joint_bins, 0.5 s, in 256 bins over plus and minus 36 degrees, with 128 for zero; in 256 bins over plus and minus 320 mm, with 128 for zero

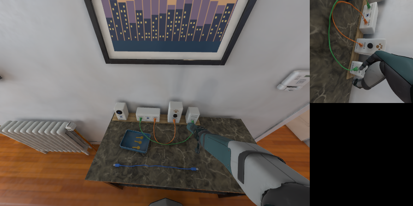R joints -66 28 114 -11 -63, 327 533 145, 66 16 -73, -36 92 -13, 20, tips 16 22 124, 15 72 125, 7 43 74. Torso joints 575. Base. Head 75 45. Camera -39 252 769, 18 68 -71, 97 -26 0

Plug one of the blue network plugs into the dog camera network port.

130 120 142 111 151 54 128 128 128 128 128 128 128 128 128 128 128 128 128 128 128
